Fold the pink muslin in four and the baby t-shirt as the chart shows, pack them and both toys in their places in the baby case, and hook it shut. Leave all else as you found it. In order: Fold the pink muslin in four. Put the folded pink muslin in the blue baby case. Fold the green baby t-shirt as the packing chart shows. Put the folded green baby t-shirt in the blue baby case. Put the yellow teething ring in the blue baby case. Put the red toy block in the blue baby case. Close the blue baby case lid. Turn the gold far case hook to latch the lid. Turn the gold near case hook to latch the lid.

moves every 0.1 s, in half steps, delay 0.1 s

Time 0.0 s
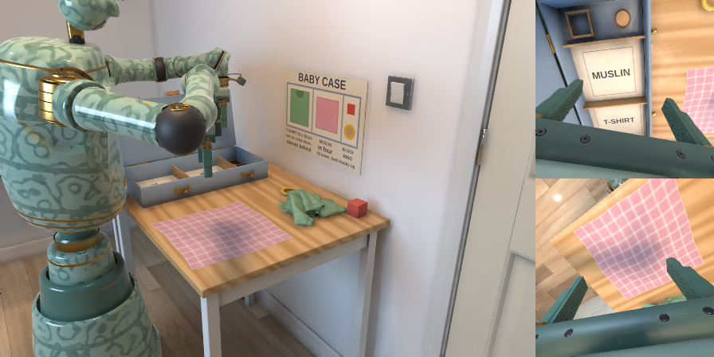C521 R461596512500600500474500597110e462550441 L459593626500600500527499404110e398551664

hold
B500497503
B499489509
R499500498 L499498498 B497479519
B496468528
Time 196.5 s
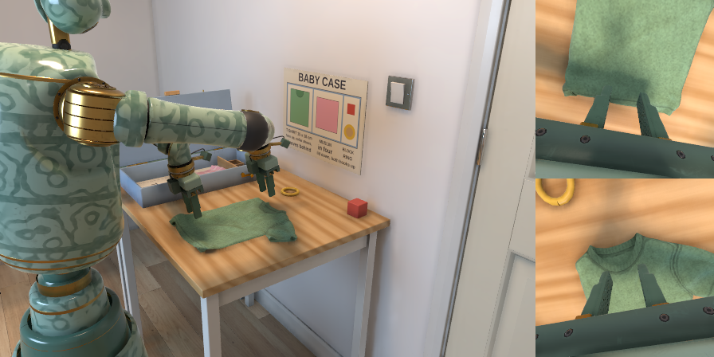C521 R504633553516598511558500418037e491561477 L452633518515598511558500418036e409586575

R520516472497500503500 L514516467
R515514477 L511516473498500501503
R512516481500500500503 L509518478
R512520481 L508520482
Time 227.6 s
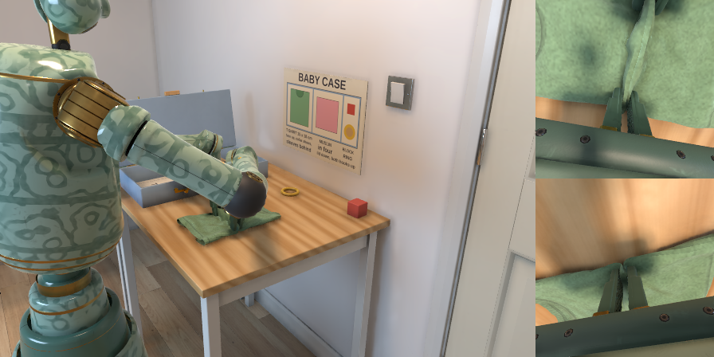C521 R479648527489598516418500443010e490586447 L463647551511598484418500443009e389597585

hold
R499504498498500501495
R499504498498500501495
R499506498
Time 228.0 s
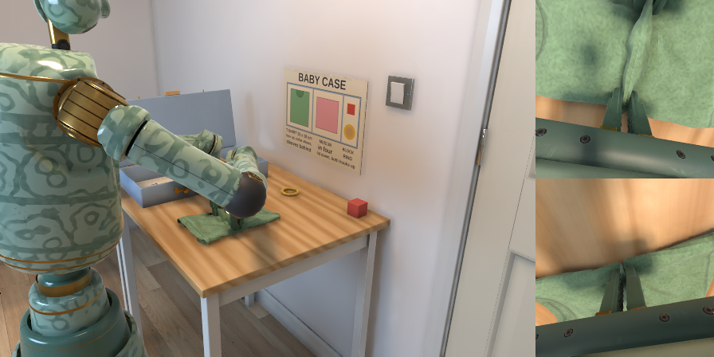C521 R479648527489598516418500443006e490586447 L463647551512598485418501442009e389597585

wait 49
R500498500 L499498498
R500490500 L500492500
R503482501 L503484501
R503476503 L505476502
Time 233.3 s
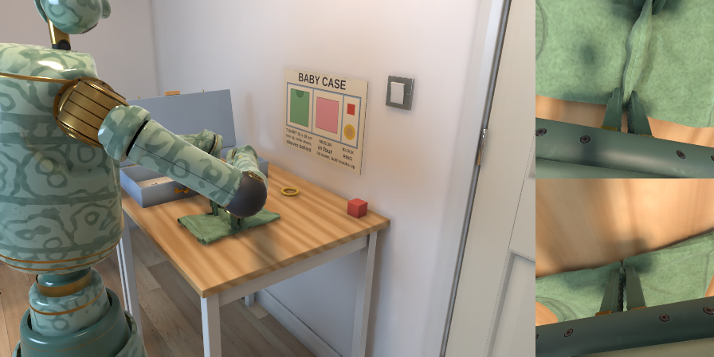C521 R479647527489598516418500443006e490585447 L463647551511598485418500442009e390597585

R506472504 L506472504
R508468505 L508468504
R509464507 L508464505
R509462507 L508462505
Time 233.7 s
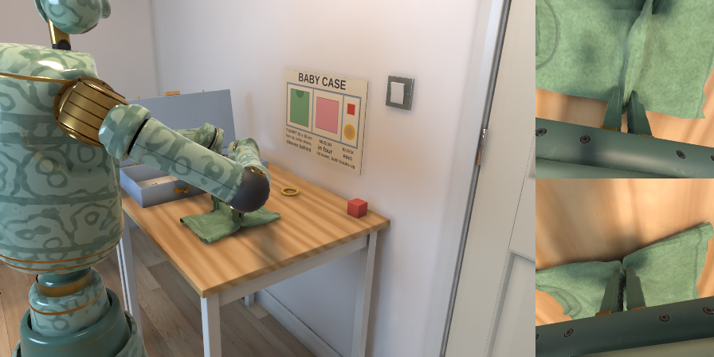C521 R481641528489598515418500443006e492582448 L465640552511598485418501443009e392593587

R509460507 L509462507
R511460507 L512460509e516482503
R511462507 L511460507
R511464507 L511464507
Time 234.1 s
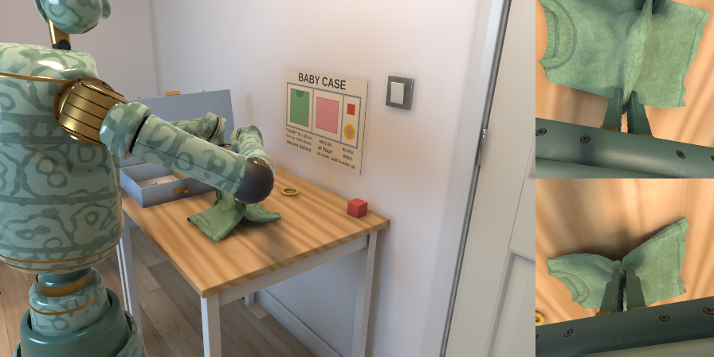C521 R483633529489598516418500443006e494578449 L467633553511598485418501442009e394590588

R511466507 L511466507
R512466509500498500500 L512466509
R513466508 L513464508500498500500
R517464511501498497500 L514464510
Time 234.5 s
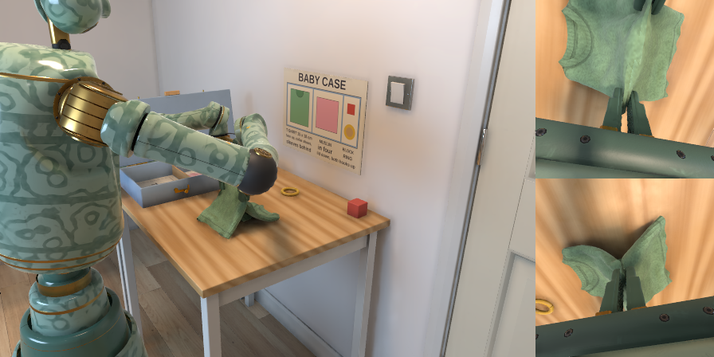C521 R485626531488598516418500442006e495574451 L469626555511598484418500442009e397585590

R519462510501498497500 L517464511502498499500
R519462512501496497500 L517464511502496499500
R519462512501496497500 L518462508501496497500
R519462512501496497500 L518462508501496497500
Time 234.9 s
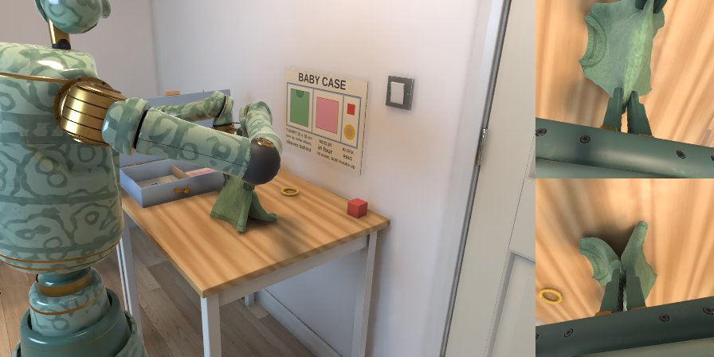C521 R490618534490598516420501440006e497568454 L473617558512598486420501441009e401579591

R521462511501496497500 L515462507501494497500
R519464510501494497500 L513464508501494497500
R516466509501494497500 L511466507503494497500
R515468507503494497500 L510466505503494497500
